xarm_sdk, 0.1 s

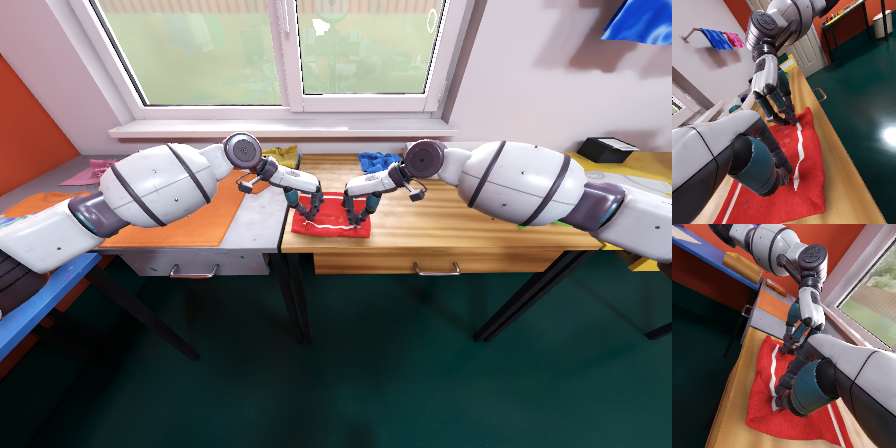R 764 -55 794, 5 15 -99, 31 94 16, 0, tips 21 48 154, 30 63 155, 6 61 155. L 786 77 792, 4 -15 -99, -23 96 -15, 0, tips 15 -50 151, 27 -60 154, 5 -61 154. Base. Head 0 42. Camera 266 0 1221, 74 0 -67, 0 -100 0
right.set_servo_cartesian([764.5, -55.0, 793.6, 170.7, -0.2, 161.5])
right.set_gripper_position(0)
right.move_thumb(20.7, 48.4, 153.9)
right.move_index(29.6, 62.9, 154.9)
right.move_middle(5.9, 60.8, 154.7)
left.set_servo_cartesian([785.8, 77.3, 791.7, -171.3, 0.3, -166.5])
left.set_gripper_position(0)
left.move_thumb(15.1, -49.9, 151.5)
left.move_index(26.5, -59.5, 153.6)
left.move_middle(5.3, -60.8, 153.6)
base.move(0.0, 0.0, 0.0)
head.move(0.1, 41.9)

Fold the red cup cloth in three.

right.set_servo_cartesian([775.9, -55.4, 792.0, 171.3, -0.3, 161.6])
right.move_thumb(24.2, 75.8, 143.2)
right.move_index(29.0, 46.8, 147.8)
right.move_middle(6.7, 52.7, 150.4)
left.set_servo_cartesian([798.3, 77.0, 790.0, -171.7, 0.4, -166.5])
left.move_thumb(23.4, -69.5, 144.3)
left.move_index(29.0, -45.4, 147.7)
left.move_middle(6.4, -55.2, 150.6)
base.move(-0.1, 0.1, 0.0)
